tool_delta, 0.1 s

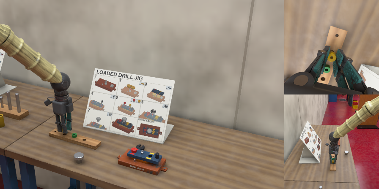R -347 819 1424, 1 100 1, 43 -1 90, 20. Base. Camera 875, 1 41 91, 100 -2 0

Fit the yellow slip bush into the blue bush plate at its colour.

R491500465500500500480 B500500500
